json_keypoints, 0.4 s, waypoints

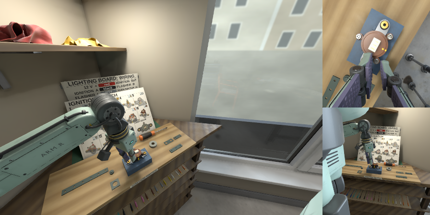R 552 -77 106, 10 -14 -98, -83 -55 0, 13. Base. Camera 236 -44 485, 77 -43 -47, -48 -87 0
{"arm": {"points": [539.9, -60.0, 224.2, 565.7, -68.2, 106.2, 538.3, -86.3, 106.0]}, "base": [0.0, 0.0, 0.000]}

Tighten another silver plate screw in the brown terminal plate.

{"arm": {"points": [529.6, -74.8, 224.3, 555.7, -67.4, 106.2, 542.4, -97.6, 106.0]}, "base": [-0.4, 0.3, 0.000]}
